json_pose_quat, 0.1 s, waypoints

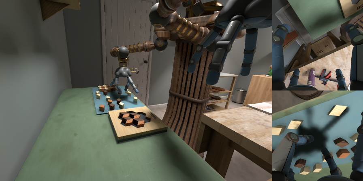R 538 -172 86, 0 1 -100, 98 22 1, 39, tips 0 -29 179, 146 0 158, 0 29 179, -144 0 160. L 633 528 335, 0 0 -100, 0 -100 0, 195, tips 0 110 179, 110 0 179, 0 -110 179, -110 0 179. Base. Camera 1018 635 377, -58 -76 -30, -80 59 4
{"right": {"position": [0.538, -0.172, 0.086], "rotation": [0.002, -0.624, -0.781, -0.005], "gripper": 0.039, "thumb": [0.000, -0.029, 0.179], "index": [0.146, 0.000, 0.158], "middle": [0.000, 0.029, 0.179], "ring": [-0.144, 0.000, 0.160]}, "left": {"position": [0.633, 0.528, 0.335], "rotation": [0.000, -1.000, 0.000, 0.001], "gripper": 0.195, "thumb": [0.000, 0.110, 0.179], "index": [0.110, 0.000, 0.179], "middle": [0.000, -0.110, 0.179], "ring": [-0.110, 0.000, 0.179]}, "base": [0.000, 0.000, 0.000]}

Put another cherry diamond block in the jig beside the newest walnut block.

{"right": {"position": [0.501, -0.279, 0.076], "rotation": [0.004, -0.605, -0.796, -0.005], "thumb": [0.000, -0.030, 0.179], "index": [0.145, 0.000, 0.158], "middle": [0.000, 0.030, 0.179], "ring": [-0.146, 0.000, 0.157]}, "left": {"rotation": [0.001, -1.000, 0.000, 0.001]}}
